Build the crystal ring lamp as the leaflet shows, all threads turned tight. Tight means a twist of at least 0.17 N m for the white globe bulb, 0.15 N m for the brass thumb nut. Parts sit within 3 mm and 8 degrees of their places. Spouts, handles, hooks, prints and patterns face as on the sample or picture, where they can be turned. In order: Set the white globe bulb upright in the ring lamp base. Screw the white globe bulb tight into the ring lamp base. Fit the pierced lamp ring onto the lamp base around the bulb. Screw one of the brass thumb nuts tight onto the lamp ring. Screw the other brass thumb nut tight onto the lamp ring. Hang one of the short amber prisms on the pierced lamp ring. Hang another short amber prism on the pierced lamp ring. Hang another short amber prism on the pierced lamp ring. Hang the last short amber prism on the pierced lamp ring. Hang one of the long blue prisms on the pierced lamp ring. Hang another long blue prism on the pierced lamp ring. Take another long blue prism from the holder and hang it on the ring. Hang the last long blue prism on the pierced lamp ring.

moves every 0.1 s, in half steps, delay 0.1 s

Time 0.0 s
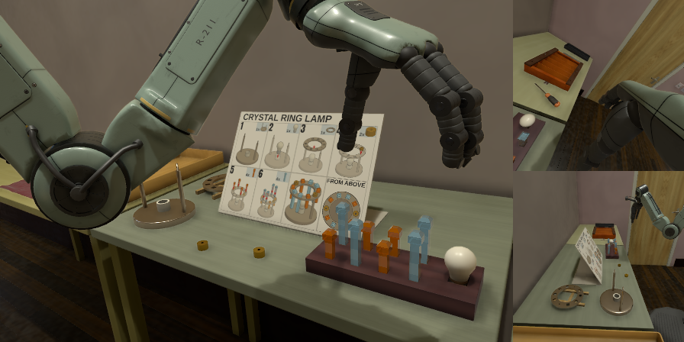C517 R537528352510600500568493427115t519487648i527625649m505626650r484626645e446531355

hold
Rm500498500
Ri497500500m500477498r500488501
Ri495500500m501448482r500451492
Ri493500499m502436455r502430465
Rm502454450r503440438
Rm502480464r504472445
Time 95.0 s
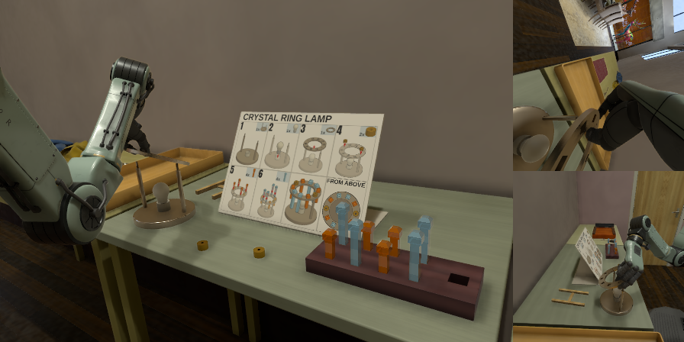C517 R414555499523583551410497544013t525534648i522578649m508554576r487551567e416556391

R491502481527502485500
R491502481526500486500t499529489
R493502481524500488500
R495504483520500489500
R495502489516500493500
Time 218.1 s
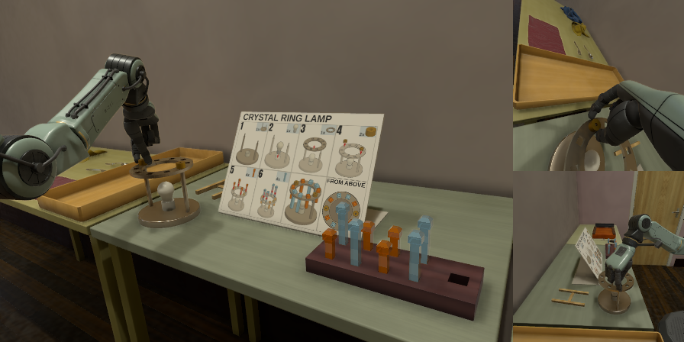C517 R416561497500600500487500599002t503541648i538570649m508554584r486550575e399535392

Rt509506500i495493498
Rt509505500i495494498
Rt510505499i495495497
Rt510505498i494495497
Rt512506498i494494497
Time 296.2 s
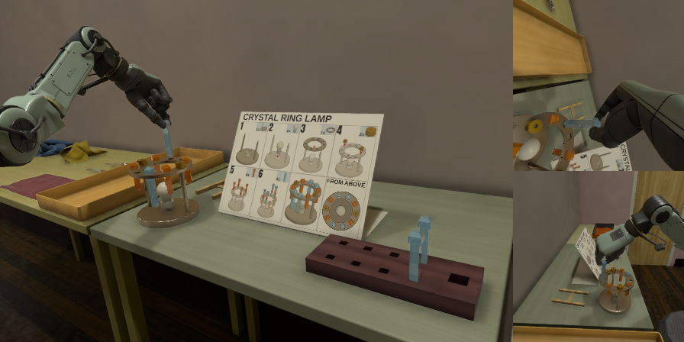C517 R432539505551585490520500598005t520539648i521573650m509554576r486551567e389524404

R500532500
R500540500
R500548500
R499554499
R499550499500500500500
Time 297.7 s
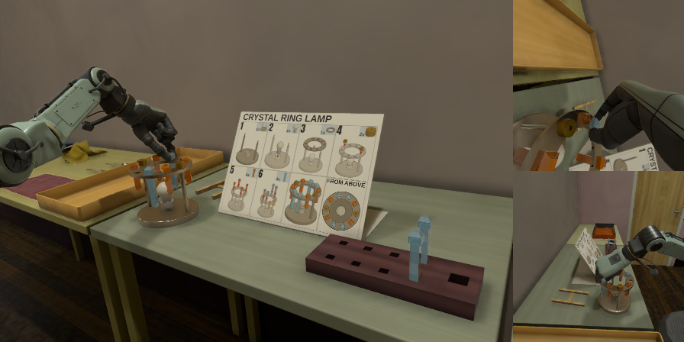C517 R432561505551585489520500598009t520536648i521576650m509554576r486551567e388531398

R501480499t500499500i499501500m500499507r500499506
R503462497500502500500t500499500m500498509r500497508
R514442486500508503500i500501500m500497506r500498508
R533434474501514507500i500501500m499499504r500499506
R555458459504522513500m499500503r500500504
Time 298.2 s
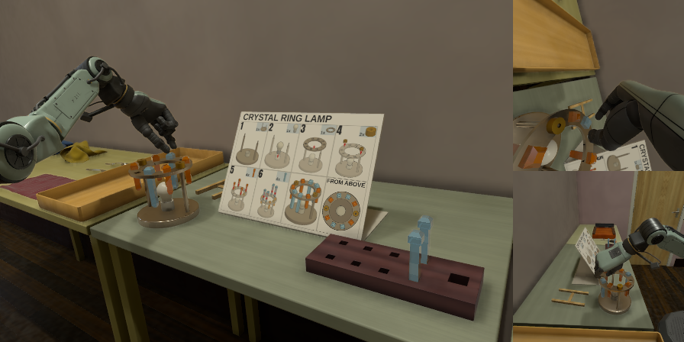C517 R434553503550586488523500597012t519534648i520578650m509551584r487548575e389530400

R570488446504528516500
R576502441505532517500m500501502
R575506439507532516500m500501502
R575506439508530514500m500501502
R575504439508532514500m500501502
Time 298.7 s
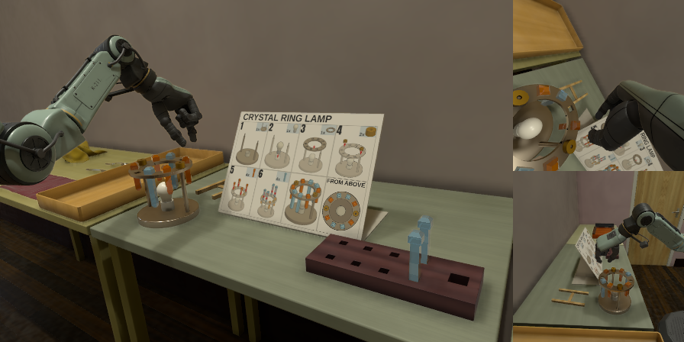C517 R451549489533593482547500588013t519534648i521579650m508552588r487548579e399531396

R575506439508532514500
R575506439510530513500
R575506439511530512500
R575504439511532512500
R573506438511532512500
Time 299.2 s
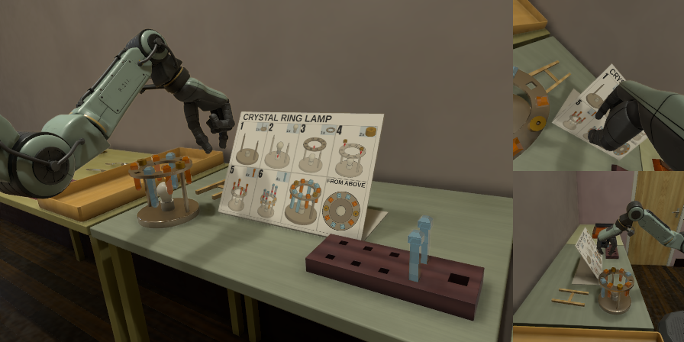C517 R472551472515598485571500570013t519534648i521579650m508553590r487548579e410534388

R573506438513530510500
R573506438514530509500
R572506436515532507500
R572506436514532506500
R572506436514530506500
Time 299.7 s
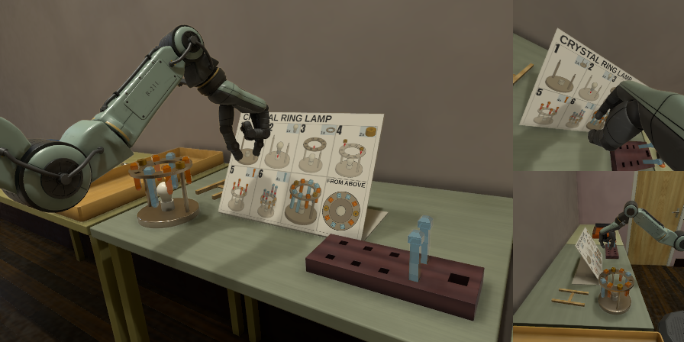C517 R492553455502600496589500546013t519534648i521579650m508553590r487548579e420536380

R571508438515530505500
R571508438515532505500
R572506436517532503500
R572506436517532500500
R569508436516530502500
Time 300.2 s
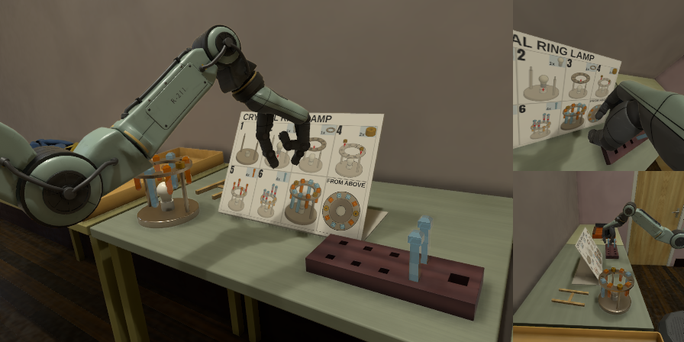C517 R510554439497599510598501520013t519534648i521579650m508553590r487548579e428538370

R568506438517530500500
R569506436517532498500
R569508436516532496500
R568508438516532496500
R568508438516530496500
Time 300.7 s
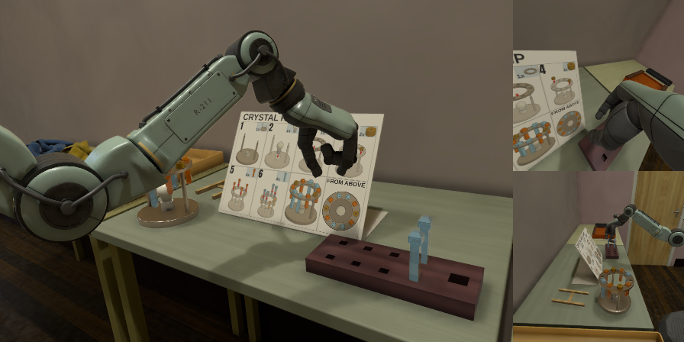C517 R530556422502596527599500490013t519534648i521579650m508553590r487548579e434538361

R568508438517530495500
R566508436516532493500
R565506438514532492500
R565508441514532492500
R562518443514530492500
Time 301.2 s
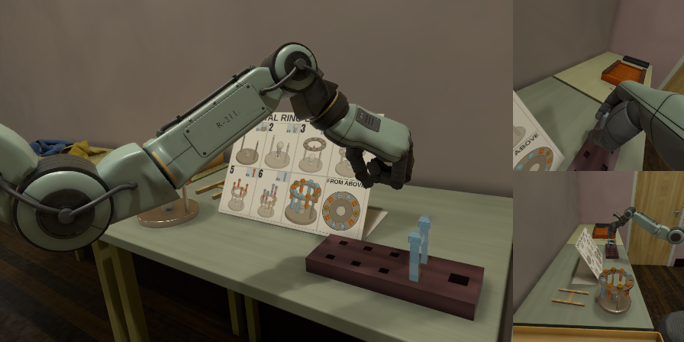C517 R551558403518590540591500458013t519534648i521579650m508553590r487548579e439537354

R556526449511526492500
R535534470507516493500
R513536488502508496500
R501524499
hold
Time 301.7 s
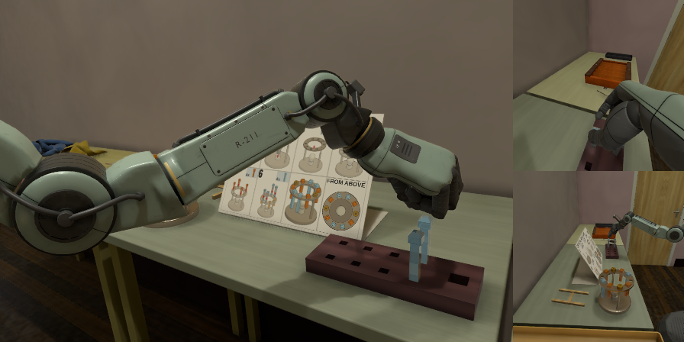C517 R564566392531585543581501441013t519534648i521579650m508553590r487548579e442537350

hold
hold
hold
R499508501
R499518501
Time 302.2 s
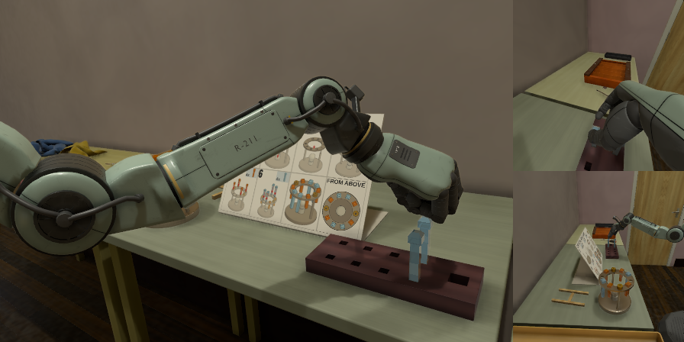C517 R564567393531585542581500441013t519534648i521579650m508553590r487548579e442537350

R500522500
R500520500t500501500
R500518500t500504500i500496500
R500514500
R500506500t500504500
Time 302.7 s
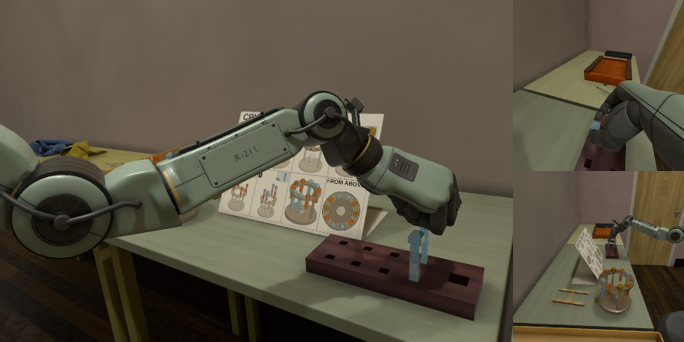C517 R564572393531585542581500441012t520535648i521579650m508553590r487548579e441537350

Rt500503500i500496500
Ri500498500m500500499
Rt500505498i501494498m500500497r500500498
Rt501509497i502491497m500500496r500500496
Ri501492498m500500496
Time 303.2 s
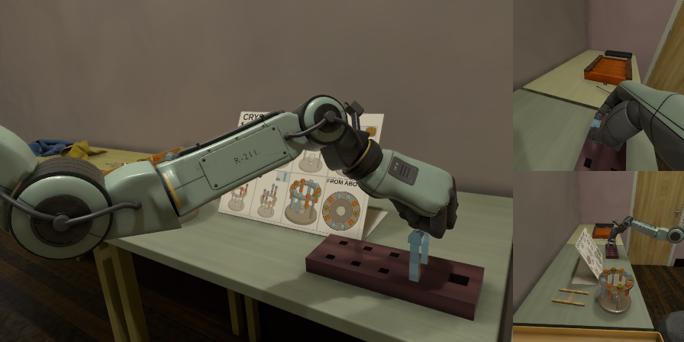C517 R564573393531585542581500441006t520539648i521574650m508553588r487548579e441538350

Rt501509498m500500496r500500497
Rt501508498m500500496r500500497
Ri501492498m500500496r500500497
Rm500500496r500501497
R500488500m500500496r500501497
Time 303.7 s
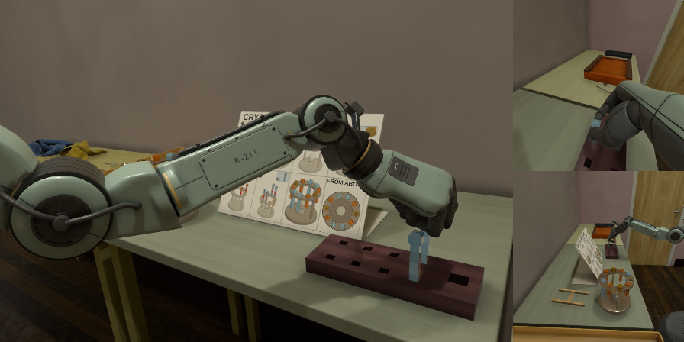C517 R564573393531585542581500441005t520540648i521574650m508553582r487549573e441538350

R500470500
R499452501m500500497r500501497
R494438503500498500500
R481438515500494500500m500501498r500501498
R463448533501488501500
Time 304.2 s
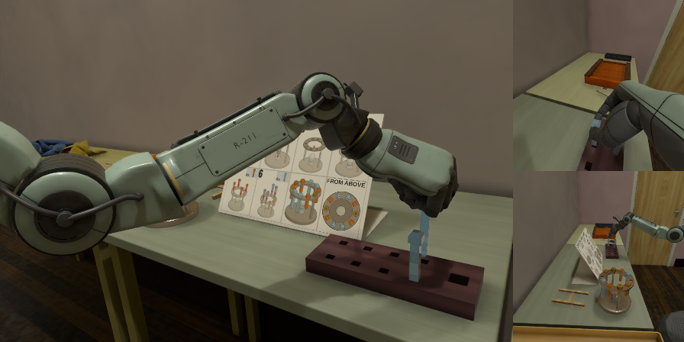C517 R563563393531585543581500441005t520539648i521574650m508553577r486550569e442537351

R445462550500480500500
R431472561500476500500
R425480566501474501500
R425484566501474501500
R424484568500474500500
